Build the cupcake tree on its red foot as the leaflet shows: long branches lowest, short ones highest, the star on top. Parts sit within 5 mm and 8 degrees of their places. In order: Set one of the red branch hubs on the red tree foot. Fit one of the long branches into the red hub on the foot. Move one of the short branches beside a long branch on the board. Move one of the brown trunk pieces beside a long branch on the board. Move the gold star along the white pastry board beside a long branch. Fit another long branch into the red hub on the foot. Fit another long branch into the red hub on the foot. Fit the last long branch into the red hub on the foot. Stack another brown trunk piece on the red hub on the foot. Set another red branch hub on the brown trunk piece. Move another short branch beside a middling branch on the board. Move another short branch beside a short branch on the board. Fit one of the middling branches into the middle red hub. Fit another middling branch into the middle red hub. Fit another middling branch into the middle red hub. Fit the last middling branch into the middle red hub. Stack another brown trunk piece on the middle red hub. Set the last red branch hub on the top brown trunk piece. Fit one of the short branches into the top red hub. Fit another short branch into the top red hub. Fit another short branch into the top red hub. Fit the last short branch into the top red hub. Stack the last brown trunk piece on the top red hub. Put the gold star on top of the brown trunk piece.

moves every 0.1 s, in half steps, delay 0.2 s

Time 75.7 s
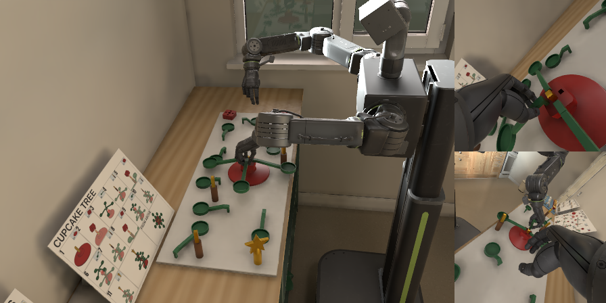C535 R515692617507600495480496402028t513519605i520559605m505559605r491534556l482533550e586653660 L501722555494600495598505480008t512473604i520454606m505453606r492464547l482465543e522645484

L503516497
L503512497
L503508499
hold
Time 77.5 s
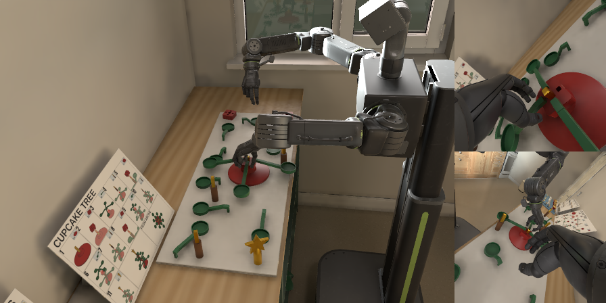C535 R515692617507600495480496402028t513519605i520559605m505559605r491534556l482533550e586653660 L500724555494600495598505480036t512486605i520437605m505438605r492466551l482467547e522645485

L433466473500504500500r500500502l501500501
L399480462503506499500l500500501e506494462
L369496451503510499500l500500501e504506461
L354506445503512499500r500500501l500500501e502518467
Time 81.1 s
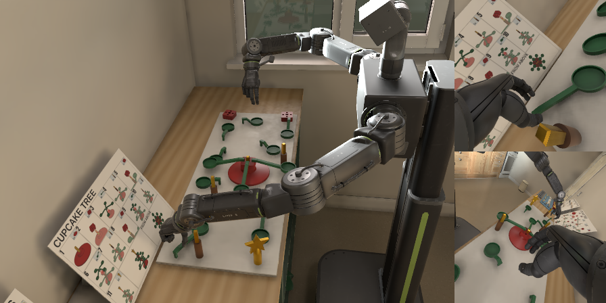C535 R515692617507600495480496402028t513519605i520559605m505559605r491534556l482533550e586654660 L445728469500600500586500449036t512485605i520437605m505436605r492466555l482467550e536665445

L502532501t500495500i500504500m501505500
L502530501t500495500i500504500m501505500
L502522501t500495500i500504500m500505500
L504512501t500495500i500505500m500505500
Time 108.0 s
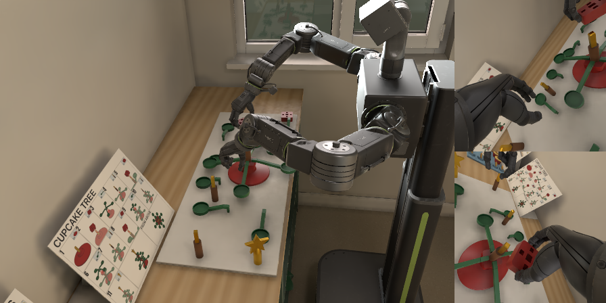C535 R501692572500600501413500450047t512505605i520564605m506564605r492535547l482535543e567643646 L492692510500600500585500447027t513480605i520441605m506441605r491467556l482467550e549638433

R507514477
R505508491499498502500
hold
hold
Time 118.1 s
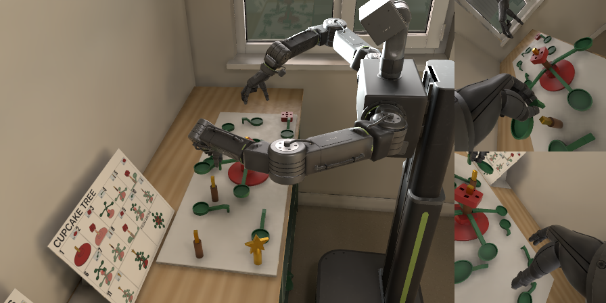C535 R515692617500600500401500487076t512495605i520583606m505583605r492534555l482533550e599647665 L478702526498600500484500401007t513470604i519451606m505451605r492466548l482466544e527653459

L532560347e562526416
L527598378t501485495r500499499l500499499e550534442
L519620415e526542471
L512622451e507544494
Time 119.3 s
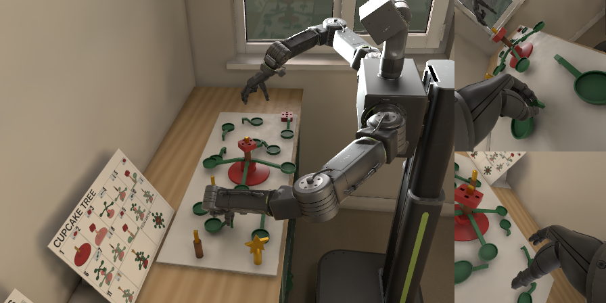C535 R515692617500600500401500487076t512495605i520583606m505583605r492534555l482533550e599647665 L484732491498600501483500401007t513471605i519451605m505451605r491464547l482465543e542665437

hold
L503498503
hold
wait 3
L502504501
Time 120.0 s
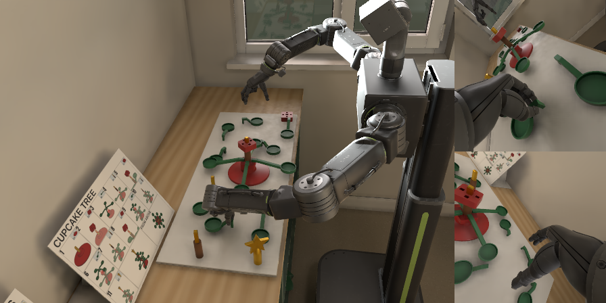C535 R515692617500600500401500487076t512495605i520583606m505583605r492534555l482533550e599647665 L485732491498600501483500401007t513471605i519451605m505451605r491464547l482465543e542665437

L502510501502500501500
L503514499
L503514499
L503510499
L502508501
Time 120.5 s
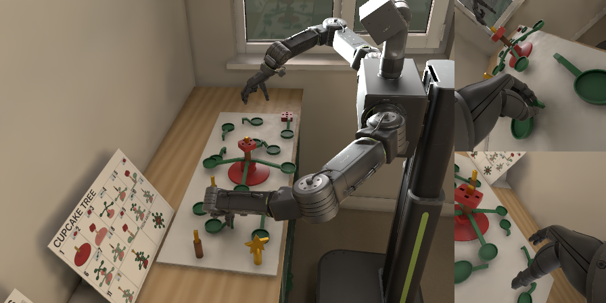C535 R515692617500600500401500487076t512495605i520583606m505583605r492534555l482533550e599647665 L485734491498600501483501401007t513471605i519451605m505451605r491464547l482465543e541666437

hold
hold
hold
R487512489500504500500t500498500i500502500m500502500 Lt500492498i500504499m500504499
R470528478500510500500 L503498499t501500500i500500501m500501500
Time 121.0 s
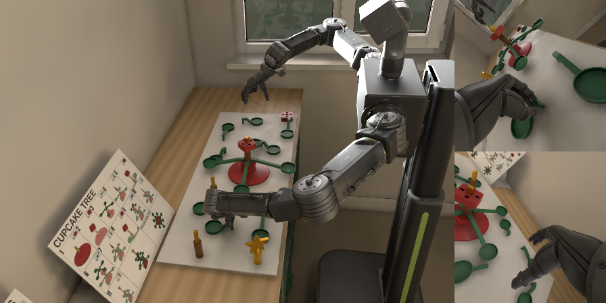C535 R515692617500600500401500487076t512495605i520583606m505583605r492534555l482533550e599647665 L485735491498600501483501401007t513471605i519451605m505451605r491464547l482465543e541666438

R446548462500522500500 Lt500501500i500499500m500499500
R427564449500532500500 Lt500501500i499498500m500498500
R412578439499544502500 Lt500502499i500498499m500497499
R406584432499552502500e368524420 Lt500502500i500497500m500497500
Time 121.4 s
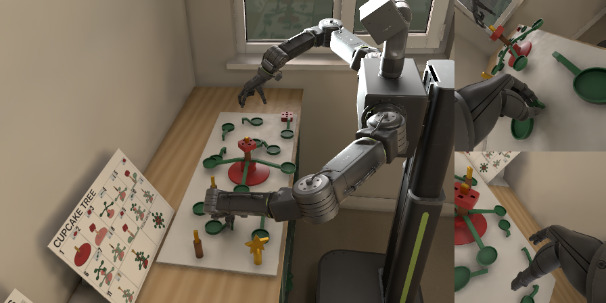C535 R511696614500600500400500492080t512493604i520586605m505585605r492534555l482533550e593647663 L485735491498600501483501401010t513472605i520450606m505450606r491464547l482465543e541666438

R403586429499558502500e366528402 L502498501t500508500i500492500m500492500r500500502l500501503
R403586429501562503500 L502492501t500507500r500501503
R405586430500560504500 L502476501r500502506l501502505
R408584433500556504500 L502452501i501498500l500501503
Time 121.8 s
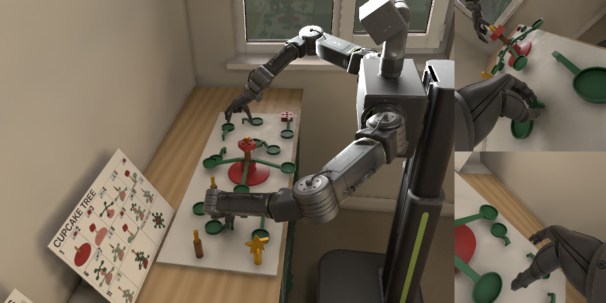C535 R495709604502600499402502519080t512493604i520585606m505585605r492534555l482533550e572650651 L485735491498600501483501401017t512475605i519446606m505446605r491464547l482465543e541666438

R418574439500546504500 L500416500l500500502
R430564448501536503500 L498384499r500500502l500500501e506456489
R446548461501524503500 L497360501l501500501e505448491
R462536471500516504500 L497352503r500500502e503446497
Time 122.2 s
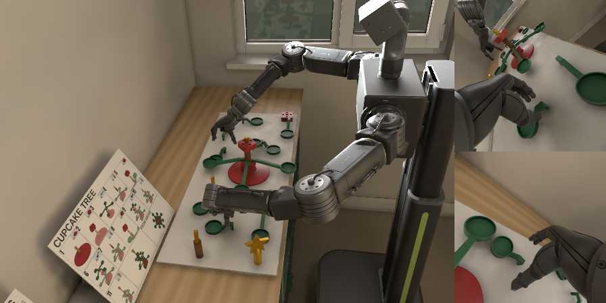C535 R479724593501600499413501549080t512493604i520585606m505585605r492534555l482533550e554659631 L484728491498600501483501401027t512480604i520441606m505441605r491466553l481467548e542664436

R478520483 L497362503l500500501
L497382501r500500502l500500501
L497408501
L500434500
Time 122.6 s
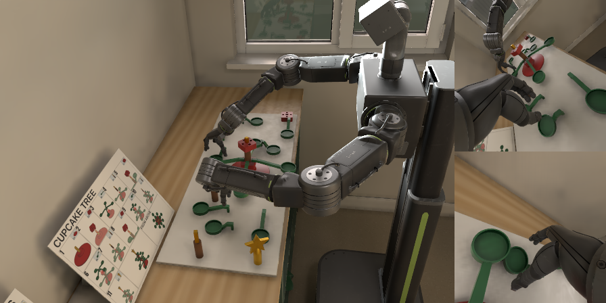C535 R471731587500600500419500559080t512493604i520585606m505585605r492534555l482533550e549665619 L483706491498600501483501401027t512481604i520441606m505441605r491466554l482467549e544656435

R502500501500500500500 L500460500l501500501
hold
hold
hold
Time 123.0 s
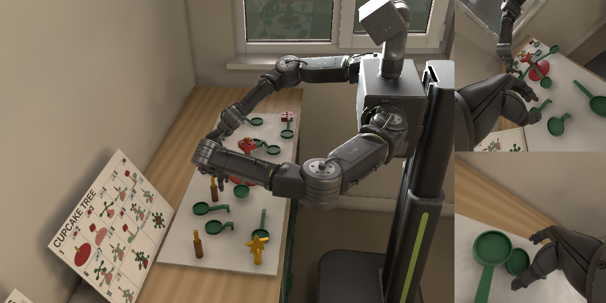C535 R471731587500600500419500559080t512493604i520585606m505585605r492534555l482533550e548665618 L483693491498600501483501401027t512481604i520441606m505441605r491466556l482467550e543652435

L503498503
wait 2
R503498503
R502498505 L503498503
hold
R502498505
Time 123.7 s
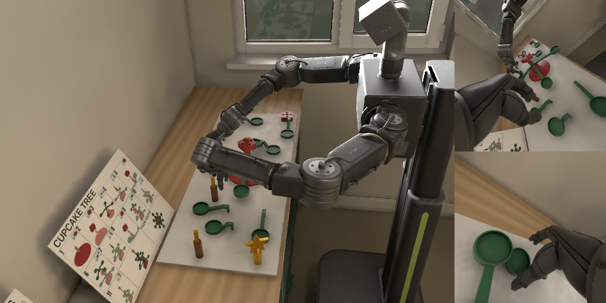C535 R471731586500600500419500559080t512493604i520585606m505585605r492534555l482533550e548665618 L483692491498600501483501401027t512481604i520441606m505441605r491466556l482467550e543652435

hold
hold
R504498501
L504498501
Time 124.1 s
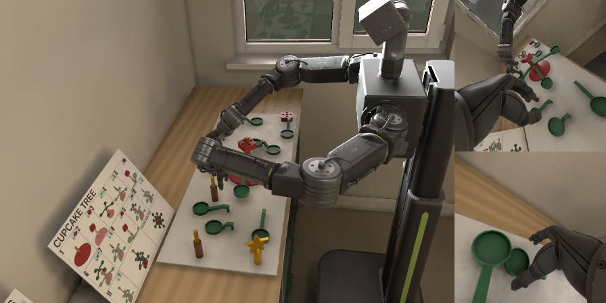C535 R471731587500600500419500559080t512493604i520585606m505585605r492534555l482533550e549665618 L483692491498600501483501401027t512481604i520441606m505441605r491466556l482467550e543652435

R504502501t500506500i500497500m500495500
R504512501
R504524501i500497500m500495500
R504534501t500504500i500497499m500495500
R504536501t500506500i500497500m500495500
R502530501i500496500m500495500
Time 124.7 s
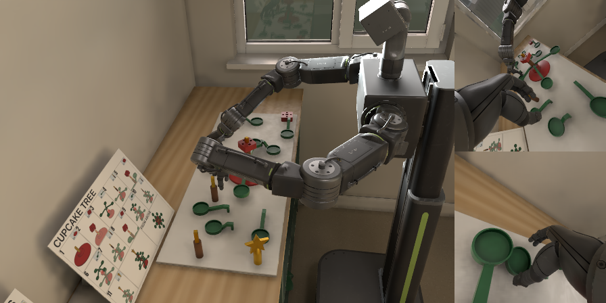C535 R471733587500600500419500559070t512499604i520582606m505580605r492534555l482533550e549666618 L483692491498600501483501401027t512481604i520441606m505441605r491466556l482467550e543652435

R502520501t500505500i500495500m500495500
Rt500505500m500495500
Rt500505500i500496500m500495500
Rt500505500i500496500m500495500
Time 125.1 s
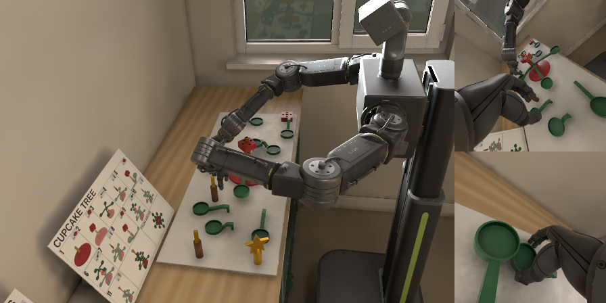C535 R471738587500600500419500559058t512505604i519576606m505574605r492534555l482533550e549669617 L483692491498600501483501401027t512481604i520441606m505441605r491466556l482467550e543652435

Rt500499500i501495500m501500500
hold
Rt500503500i501500500m500499500
R504500501t501511500i499499500m499495500r500500499l500500499
Rt501517499i499496500m499493499r500500497l500500498
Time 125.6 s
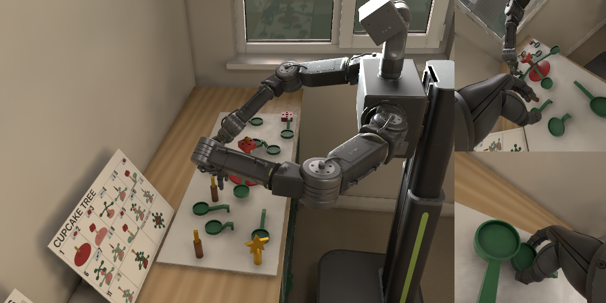C535 R471739587500600500419500559055t512505604i520572605m506573605r492534555l482533550e549670617 L483692491498600501483501401027t512481604i520441606m505441605r491466556l482467550e543652435

Rt501517499i499493500m500492499l501500498
R503496503i499492500m500491499l501500498
R506482507r500500498l501500498e502484507
R514466514500502500500t501516498r500500498
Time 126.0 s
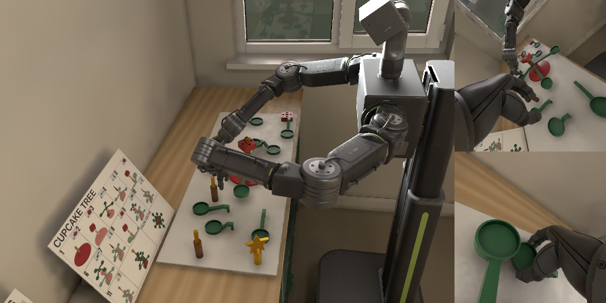C535 R471739587500600500419500559052t512508604i520572605m505572605r492534553l482533548e549670617 L483692491498600501483501401027t512481604i520441606m505441605r491466556l482467550e543652435

R537454531502506501500r500500498l500500498
R559446552502510501500e525450569
R584440572500518500500m500491498r500500498l500500498e534416579 Le497502503
R599434589501524498500e541392578
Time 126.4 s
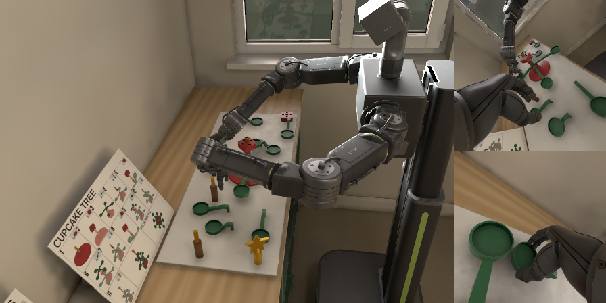C535 R473735589499600500420499560051t513508605i520572606m505572606r492533551l483533546e549666620 L482692491498600502483501401027t512481604i520441606m505441605r491466556l482467550e543652435

R611432597501530496500e552380573 Le499496504
R614432601502534494500r500501498l500501499e562392568
R616432601500536494500e570400563
R614436601500536494500e575410556
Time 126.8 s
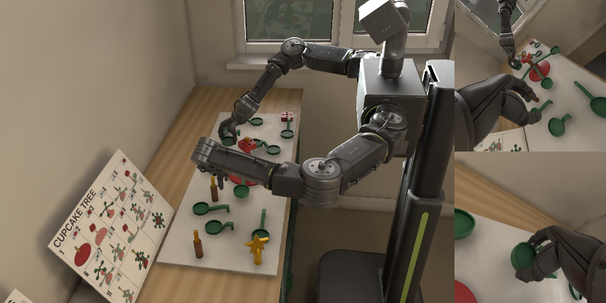C535 R487725602498600501427498569051t513508604i520572606m505571605r492533549l482533545e556651634 L483692491498600501483501401027t512481604i520441606m505441605r491466556l482467550e543652435

R608458594502534494500e573430551
R600488587502532494500e562462545
R580536571501528496500t500516499m501492499r499501499l500501499e538502536
R559574552501526496500e509532521
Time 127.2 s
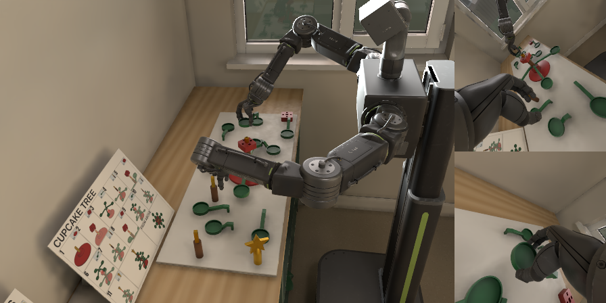C535 R505714618500600501442499582051t513508604i520572606m505571605r492534548l482534544e569635644 L483692491498600502483501401027t512481604i520441606m505441605r491466556l482467550e543652435

R536596531501522496500e482548502
R520598516501518496500e469554491
R509582505501512498500e469548486
R506560502e476538489
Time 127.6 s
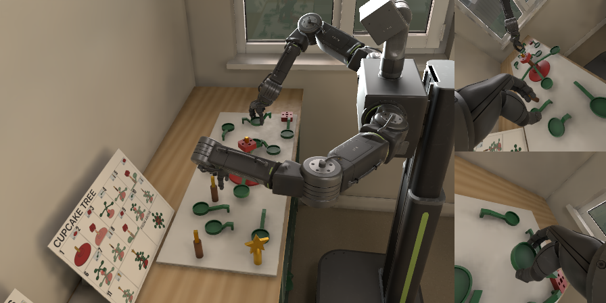C535 R516724628502600501455500589052t512508605i520572606m506571605r491535547l482535543e573638649 L483692491498600501483501401027t512481604i520441606m505441605r491466556l482467550e543652435

R504534501e486522492
R504516500500502500500
hold
hold
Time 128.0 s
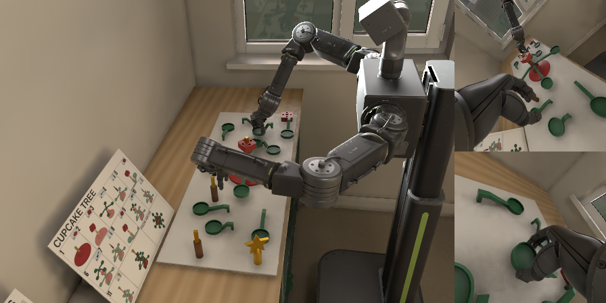C535 R517735629503600502460500592052t512508605i520572606m506572605r491535547l482535543e569644647 L483692491498600501483501401027t512481604i520441606m505441605r491466556l482467550e543652435

hold
hold
hold
R504502500499498504500
R504506500496496505500
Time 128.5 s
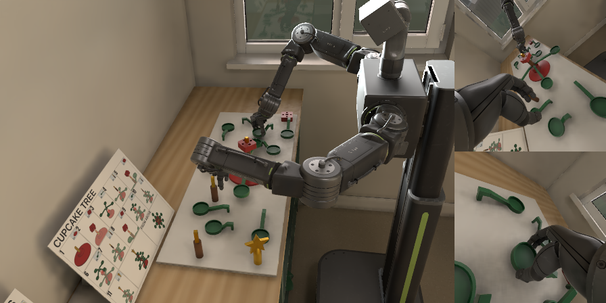C535 R517736629504600502461500592052t512508605i520572606m506572605r491535547l482535543e568645647 L483692491498600501483501401027t512481604i520441606m505441605r491466556l482467550e543652435

R504510500
R504512500
R502512501
R502508501499500502500
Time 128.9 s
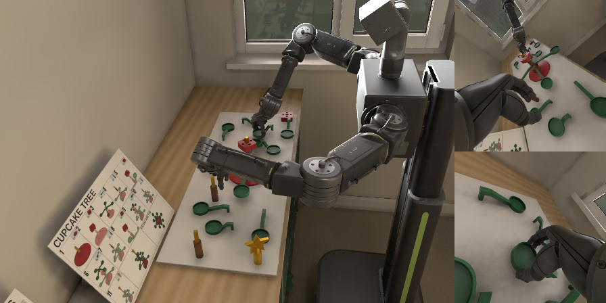C535 R517737628502600500459501591052t512508605i520572606m506572605r491535547l482535543e569645648 L483692491498600501483501401027t512481604i520441606m505441605r491466556l482467550e543652435

R502504501
hold
hold
hold
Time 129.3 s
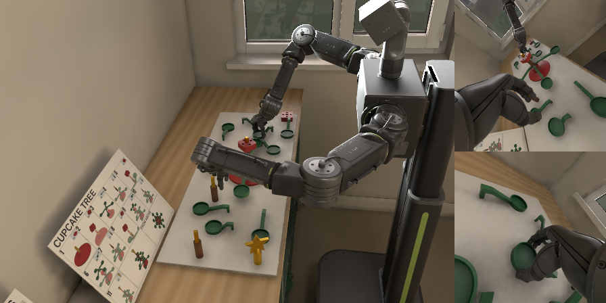C535 R517739628501600500459501591052t512508605i520572606m506572605r491535547l482535543e569647648 L483692491498600501483501401027t512481604i520441606m505441605r491466556l482467550e543652435

Rt500508500i499496500m500496500 L502518511t500504500i500495500m500496500
R502498501t501500500i500499500m500499500 L499540525
Rt500499500i500501500m500501500 L498572546t500504500
Rt500499500i500502500m500502500 L496596561498502499500
Rt500499500i500503500m500503500 L495612571498504499500e462534543
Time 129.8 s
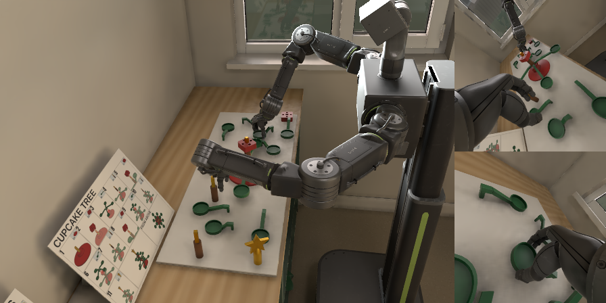C535 R518739628501600500459501591053t513506605i520572606m506572606r491535547l482535543e569647648 L482696493498600501483501401034t512483604i520437606m505437606r491466556l482467550e542652436

R502498501t500498500i500503500m500503500 L494620573498504499500e459538553
Rt500492500i500508500m500508500r500499503l500500501 L495612569498504499500
R502494501i500506500l500498505 L497596559
R503480499i500505500r500499506l500499504 L498574544
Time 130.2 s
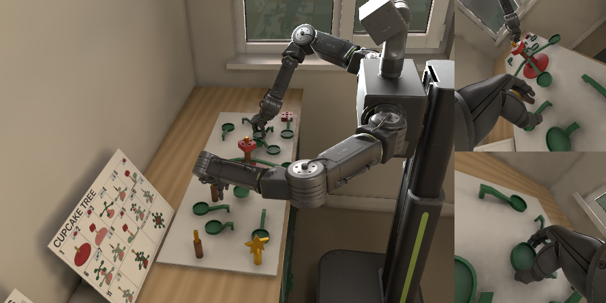C535 R517738628501600500459501591058t513505605i520575606m506575606r491535547l482535543e569646648 L481715505500600500481500402036t512485604i520436606m505437606r491466556l482467550e537658442

R498466499500498500500l500499502 L499552532
R481458499500490500500l501499502 L501530520
R460460498500480500500r500500502l501499502
R433464496500460500500r500500502
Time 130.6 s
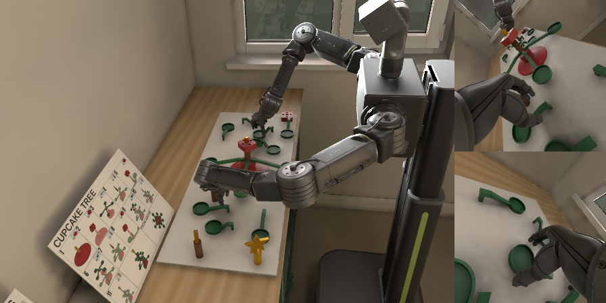C535 R517735628501600500459501591072t512497605i520582606m506581606r491534553l482534547e570645648 L480727512500600500481500402036t512485604i520436606m505437606r491466556l482467550e533664449

R414468495500442500500e504514506
R403468496499426502500r500500501l500500501e513534518
R401470497499418504500l500500501e517550523
R401472501500416504500e511546517
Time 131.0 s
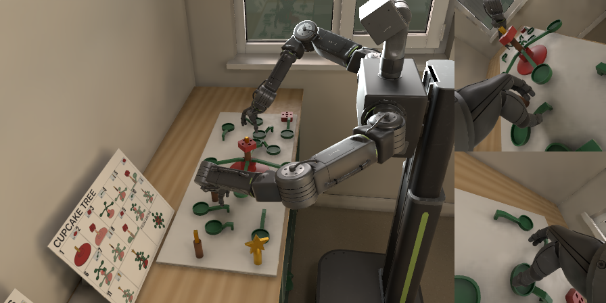C535 R506730627502600500438501579072t512497605i520582606m506582606r491534555l482533549e570643648 L480728513499600500481500402036t512485604i520436606m505437606r491466556l482467550e532665450

R406478501500420504500e494530500
R412488501500432504500 L503500499500502500500
R423496499499446504500
R443508498499462504500
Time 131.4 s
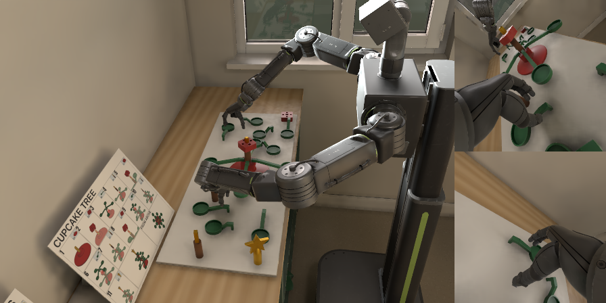C535 R489726627502600500410501543072t512497605i520582606m506582606r492534555l482533550e572650651 L480728513499600500481500402036t512485604i520436606m505437606r491466556l482467550e532665450

R464516499499474504500 L502498501
R483514500
R494508500
R500502500501498503500
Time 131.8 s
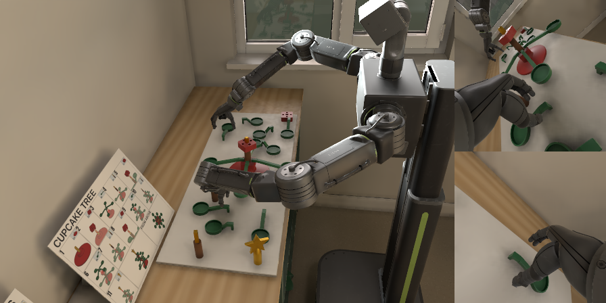C535 R479727627501600500402501521072t512497605i520582606m506582606r492534555l482533550e567653647 L480728513499600500480500402036t512485604i520436606m505437606r491466556l482467550e532665450

hold
hold
hold
hold
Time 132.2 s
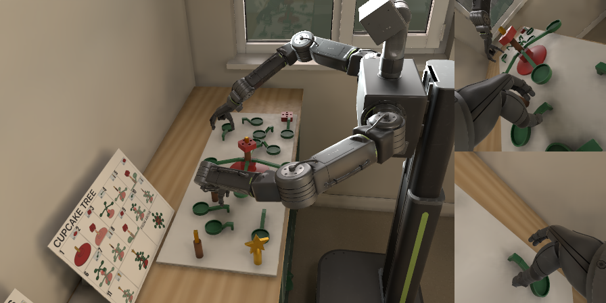C535 R479728627500600500402500520072t512497605i520582606m506582606r492534555l482533550e567653647 L480728513499600500480500402036t512485604i520436606m505437606r491466556l482467550e532665450

hold
R503500497 L503498497
hold
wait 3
Rt500504500i500496500m500495500 L502508501t500494500i500506500m500506500
